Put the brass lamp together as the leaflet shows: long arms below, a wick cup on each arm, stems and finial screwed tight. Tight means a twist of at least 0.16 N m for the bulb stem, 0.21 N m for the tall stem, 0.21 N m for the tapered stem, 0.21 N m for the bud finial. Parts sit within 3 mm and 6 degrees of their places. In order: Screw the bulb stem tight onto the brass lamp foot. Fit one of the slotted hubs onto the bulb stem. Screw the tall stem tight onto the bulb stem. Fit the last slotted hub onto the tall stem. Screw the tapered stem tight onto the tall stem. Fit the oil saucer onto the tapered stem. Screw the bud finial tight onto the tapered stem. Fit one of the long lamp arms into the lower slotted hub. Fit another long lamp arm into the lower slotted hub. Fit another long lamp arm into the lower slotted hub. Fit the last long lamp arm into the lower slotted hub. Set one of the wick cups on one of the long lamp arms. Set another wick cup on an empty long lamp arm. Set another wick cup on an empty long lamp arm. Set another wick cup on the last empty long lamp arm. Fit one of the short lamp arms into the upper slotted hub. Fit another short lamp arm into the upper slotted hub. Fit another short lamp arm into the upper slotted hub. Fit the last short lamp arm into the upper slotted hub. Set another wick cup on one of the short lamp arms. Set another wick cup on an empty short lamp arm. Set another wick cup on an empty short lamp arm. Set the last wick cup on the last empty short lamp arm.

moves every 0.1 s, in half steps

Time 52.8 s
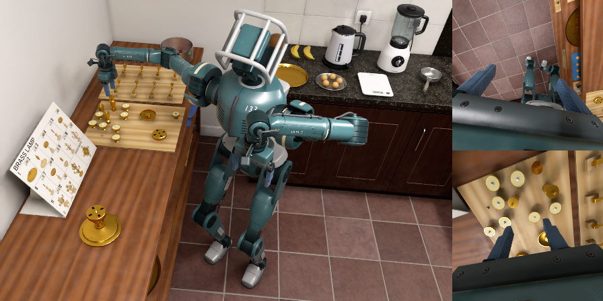C543 R373814677501600499519501598054e447765679 L533749479499600499418500557110e606708490

R467564599503518502500e463506476
R476570562503510502500
R486560527
R494534508
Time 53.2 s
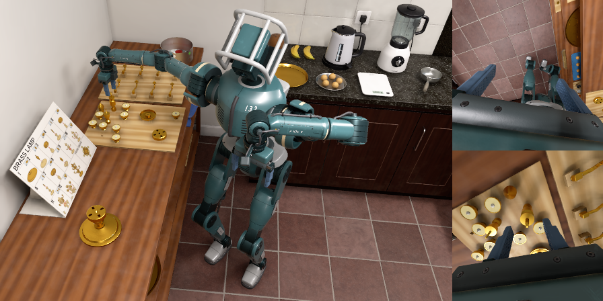C543 R368828692501600499528500596054e441767674 L533749479499600499418500557110e606707490

R496510502
hold
hold
hold
hold
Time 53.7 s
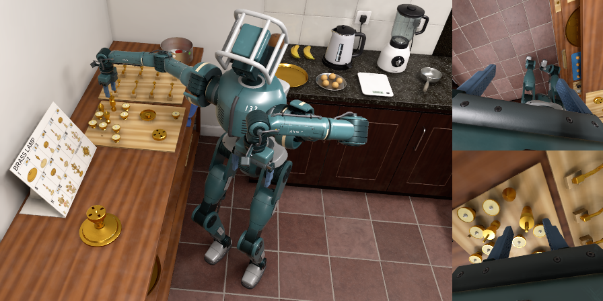C543 R368829692500600500528500596054e441767674 L533749479499600499418500557110e606707490

R501520496
R502542494
R502560497
R501564498
